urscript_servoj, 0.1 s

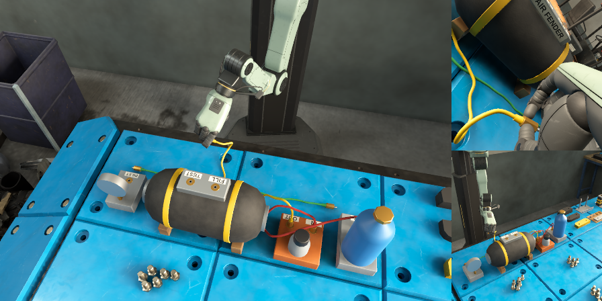R joints 35 11 131 -6 -97 -18, 487 -304 902, -2 -30 -95, 91 -41 11, 2, tips 21 41 129, 25 70 132, 8 54 76, -14 52 67. Torso joints 545. Base. Camera 1201 -238 1790, -60 -1 -80, 2 100 -3
servoj([0.6056, 0.1944, 2.2865, -0.0985, -1.6861, -0.3134])
rq_move(251)
set_thumb([0.021, 0.041, 0.129])
set_index([0.025, 0.070, 0.132])
set_middle([0.008, 0.054, 0.076])
set_ring([-0.014, 0.052, 0.067])
set_torso([0.545])
set_base([0.000, 0.000, 0.0000])

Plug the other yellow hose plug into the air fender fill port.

servoj([0.7004, 0.1565, 2.2523, 0.0461, -1.6432, -0.5605])
rq_move(255)
set_thumb([0.025, 0.060, 0.118])
set_index([0.028, 0.051, 0.121])
set_base([0.000, 0.000, -0.0001])
